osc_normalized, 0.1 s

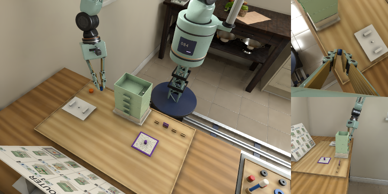R 761 -302 71, 21 27 -94, 80 -60 1, 16. Base. Camera 1316 220 784, -63 -26 -73, -47 88 9

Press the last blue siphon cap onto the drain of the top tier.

[0.013, 0.000, 0.060, -0.047, 0.050, -0.042, 0.99, 0.000, 0.000, 0.000]
